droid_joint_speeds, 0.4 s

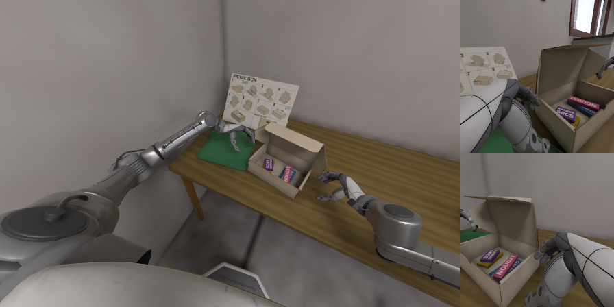R joints 31 78 -73 128 -19 -37 132, 529 -225 908, 25 52 -82, 97 -14 20, 66, tips 12 10 134, 25 92 135, 6 92 136, -12 92 131. L joints 38 39 -31 93 86 -55 2, 671 108 907, -21 -55 -81, -77 60 -20, 65, tips 12 -10 133, 25 -92 135, 7 -92 135, -11 -92 131. Torso joints 743. Base. Head 17 47. Camera 131 22 1441, 65 20 -74, 29 -96 0

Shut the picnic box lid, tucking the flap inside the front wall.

[0.77, 0.28, -0.37, -0.11, 0.78, 0.56, -0.49, 0.36, 0.000, 0.000, 0.000, 0.000, -0.003, 0.002, 0.000, 0.000, 0.000, 0.000, 0.000, 0.000, 0.55, -0.12, -0.06, -0.50, 0.25, -0.43, -0.32, 0.37, 0.000, 0.000, 0.000, 0.000, 0.000, 0.000, 0.000, 0.000, 0.000, 0.000, 0.000, 0.000, -0.002, 0.000, 0.000, 0.000, 0.00, 0.00]
